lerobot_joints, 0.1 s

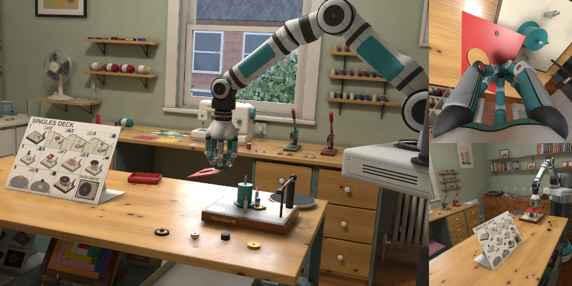R joints -25 41 88 0 51 -147, 602 257 191, 0 -1 -100, -99 14 0, 10, tips 0 -13 146, 13 -5 146, 8 10 145, -8 10 146, -12 -4 146. Torso joints 781. Base. Camera -570 1277 538, 75 -63 -17, -64 -77 5
{"j1.pos": -25.3, "j2.pos": 40.9, "j3.pos": 88.2, "j4.pos": -0.2, "j5.pos": 51.1, "j6.pos": -146.8, "grip.pos": 6, "thumb_x.pos": 0.0, "thumb_y.pos": -13.3, "thumb_z.pos": 146.4, "index_x.pos": 13.0, "index_y.pos": -4.5, "index_z.pos": 146.0, "middle_x.pos": 7.7, "middle_y.pos": 10.3, "middle_z.pos": 145.2, "ring_x.pos": -7.6, "ring_y.pos": 10.1, "ring_z.pos": 145.8, "little_x.pos": -12.1, "little_y.pos": -4.1, "little_z.pos": 146.4, "t1.pos": 781.2, "forward.pos": 0.0, "left.pos": 0.0, "turn_left.pos": 0.0}

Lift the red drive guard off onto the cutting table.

{"j1.pos": -27.6, "j2.pos": 48.8, "j3.pos": 77.3, "j4.pos": 0.0, "j5.pos": 53.6, "j6.pos": -144.6, "grip.pos": 0, "thumb_x.pos": 0.0, "thumb_y.pos": -3.1, "thumb_z.pos": 140.7, "index_x.pos": 0.5, "index_y.pos": 0.2, "index_z.pos": 138.3, "middle_x.pos": 2.3, "middle_y.pos": 1.4, "middle_z.pos": 140.0, "ring_x.pos": 0.3, "ring_y.pos": 0.4, "ring_z.pos": 138.6, "little_x.pos": 1.8, "little_y.pos": 0.8, "little_z.pos": 137.6, "t1.pos": 781.2, "forward.pos": -0.2, "left.pos": -0.1, "turn_left.pos": 0.0}
